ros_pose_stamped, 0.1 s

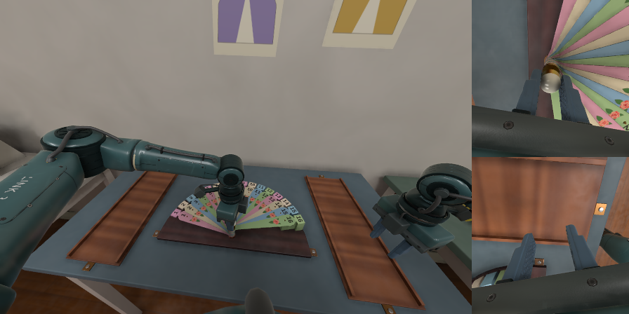R 370 -344 125, 0 0 -100, -96 -29 0, 40. L 408 56 88, 0 0 -100, 99 -17 0, 24. Base. Camera 117 10 532, 82 10 -56, 11 -99 0
right_pose: {position: {x: 0.3695, y: -0.3442, z: 0.1245}, orientation: {x: 0.804, y: -0.594, z: 0.002, w: 0.001}}
right_gripper: {position: 0.0402}
left_pose: {position: {x: 0.4077, y: 0.0561, z: 0.0880}, orientation: {x: 0.763, y: 0.646, z: 0.001, w: 0.002}}
left_gripper: {position: 0.0242}
base: {forward: 0.0000, left: 0.0000, turn_left: 0.000}

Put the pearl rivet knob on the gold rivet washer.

right_pose: {position: {x: 0.3695, y: -0.3442, z: 0.1244}, orientation: {x: 0.804, y: -0.594, z: 0.002, w: 0.001}}
left_pose: {position: {x: 0.4076, y: 0.0571, z: 0.0860}, orientation: {x: 0.764, y: 0.646, z: 0.001, w: 0.002}}
left_gripper: {position: 0.0000}
base: {forward: 0.0002, left: 0.0001, turn_left: 0.000}
